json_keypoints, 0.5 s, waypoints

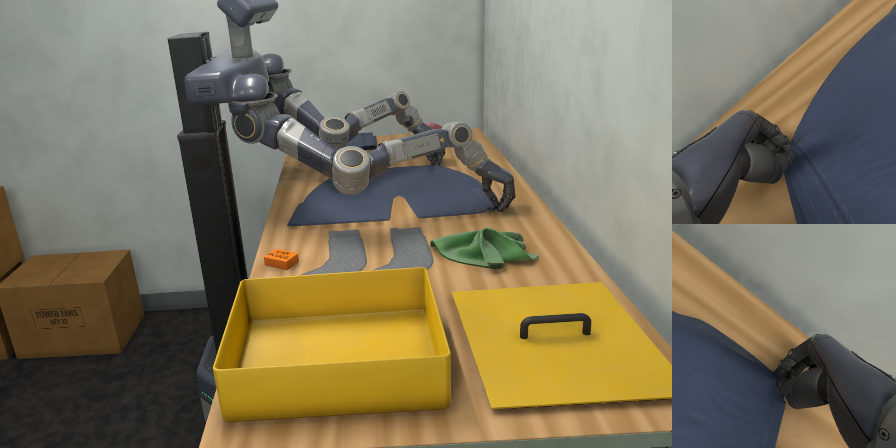R 713 -221 16, 0 0 -100, 100 0 0, 0, tips 15 47 121, 22 59 126, 3 55 125, -12 51 122, -28 53 109. L 594 206 18, 0 0 -100, -100 0 0, 0, tips 20 -48 121, 22 -60 126, 4 -48 122, -12 -50 122, -27 -52 109. Base. Camera 350 -1820 639, -5 93 -38, 100 2 -8
{"right": {"points": [713.2, -221.4, 136.0, 703.1, -221.0, 16.0, 723.1, -221.0, 16.0], "thumb": [15.4, 47.0, 120.8], "index": [22.3, 58.7, 125.7], "middle": [2.9, 55.1, 124.6], "ring": [-12.2, 50.9, 122.0], "little": [-27.5, 52.7, 109.2]}, "left": {"points": [593.3, 205.4, 137.5, 583.6, 205.7, 17.5, 603.6, 205.8, 17.6], "thumb": [20.4, -48.2, 120.7], "index": [21.9, -59.7, 126.2], "middle": [4.3, -47.7, 121.5], "ring": [-12.1, -50.0, 121.7], "little": [-27.5, -51.9, 109.2]}, "base": [0.0, 0.0, 0.000]}

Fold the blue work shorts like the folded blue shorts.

{"right": {"points": [694.8, -222.1, 166.7, 684.6, -221.9, 46.7, 704.6, -222.0, 46.7], "thumb": [20.6, 78.3, 100.9], "index": [19.4, 33.3, 113.7], "middle": [4.5, 43.4, 118.6], "ring": [-12.2, 50.6, 122.0], "little": [-27.6, 52.1, 109.2]}, "left": {"points": [582.8, 204.4, 154.1, 572.1, 204.6, 34.2, 592.1, 204.7, 34.1], "thumb": [21.3, -79.1, 100.6], "index": [19.2, -32.4, 113.8], "middle": [4.6, -45.1, 119.9], "ring": [-12.1, -49.8, 121.7], "little": [-27.4, -51.7, 109.2]}, "base": [-0.2, 0.0, 0.000]}
